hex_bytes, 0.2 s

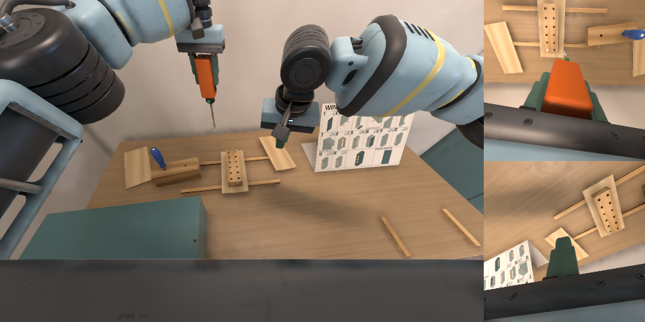R 101 296 308, 2 99 16, -99 0 17, 0. L -101 208 482, 0 100 0, -100 0 8, 42. Base. Head 0 50. Camera 617, 0 77 64, 100 0 0

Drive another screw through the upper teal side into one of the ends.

800800800800800800FFF800800800800800800B5E5B08988C5800800
